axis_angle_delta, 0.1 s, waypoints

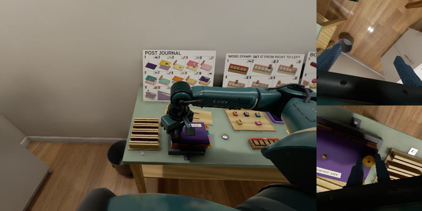R 378 -213 92, 1 0 -100, -16 99 0, 23. L 321 329 415, 0 0 -100, 0 100 0, 110. Base. Head -22 42. Camera 107 -31 540, 69 -28 -67, -37 -93 0

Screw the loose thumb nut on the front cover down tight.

right position: 0.0 0.0 -0.1; rotation: 0.01 0.00 -1.00 38.5; gripper: 0.0
left position: 0.0 0.0 0.0
base: 0.0 0.0 0.0
head: 0.2 0.0
